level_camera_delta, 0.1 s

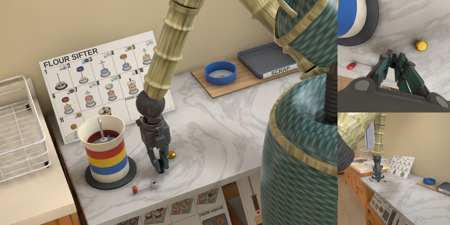R -156 1166 1357, 0 100 1, 92 0 38, 17. Camera 1208, -6 58 81, 99 11 0

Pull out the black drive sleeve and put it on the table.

R500500500500500500523
